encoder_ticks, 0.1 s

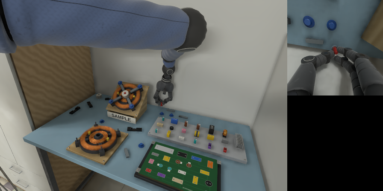R joints 86 30 -110 64 -54 7 18, 1000 -268 54, 17 19 -97, -36 93 11, 0, tips 0 -12 176, 15 14 179, -15 6 176. Torso joints 853. Base. Camera 87 -697 583, 76 48 -44, 54 -84 1
3029,2384,791,2781,1429,2132,2248,0,0,-12,176,15,14,179,-15,6,176,853,0,0,2048

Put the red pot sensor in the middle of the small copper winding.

3035,2393,795,2802,1420,2125,2259,0,0,-7,174,15,7,176,-15,7,176,853,0,0,2048
